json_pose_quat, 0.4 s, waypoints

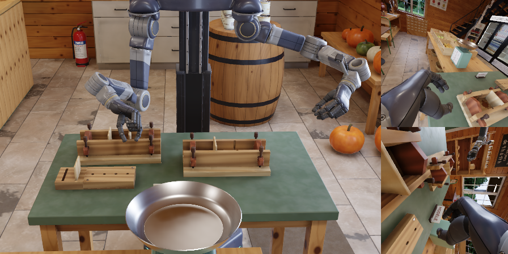R 525 -241 138, 72 5 -70, -3 100 4, 13, tips 15 27 124, 15 67 125, 7 43 74, -10 41 66, -21 39 60. L 479 421 211, -1 -78 -62, -100 0 1, 31, tips 15 -24 125, 24 -69 125, 6 -70 125, -10 -40 66, -21 -40 59. Base. Camera 2015 -79 895, -90 3 -43, 3 100 0
{"right": {"position": [0.525, -0.241, 0.138], "rotation": [0.388, -0.008, 0.921, 0.024], "gripper": 0.013, "thumb": [0.015, 0.027, 0.124], "index": [0.015, 0.067, 0.125], "middle": [0.007, 0.043, 0.074], "ring": [-0.010, 0.041, 0.066], "little": [-0.021, 0.039, 0.060]}, "left": {"position": [0.479, 0.421, 0.211], "rotation": [0.311, 0.636, -0.637, 0.306], "gripper": 0.031, "thumb": [0.015, -0.024, 0.125], "index": [0.024, -0.069, 0.125], "middle": [0.006, -0.070, 0.125], "ring": [-0.010, -0.040, 0.066], "little": [-0.021, -0.040, 0.059]}, "base": [0.000, 0.000, 0.000]}

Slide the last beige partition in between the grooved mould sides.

{"right": {"position": [0.562, -0.383, 0.124], "rotation": [0.400, -0.004, 0.917, 0.009], "index": [0.015, 0.066, 0.125], "middle": [0.006, 0.043, 0.074], "ring": [-0.010, 0.040, 0.066], "little": [-0.021, 0.039, 0.059]}, "left": {"position": [0.479, 0.420, 0.211], "index": [0.023, -0.070, 0.125], "middle": [0.007, -0.070, 0.125]}}
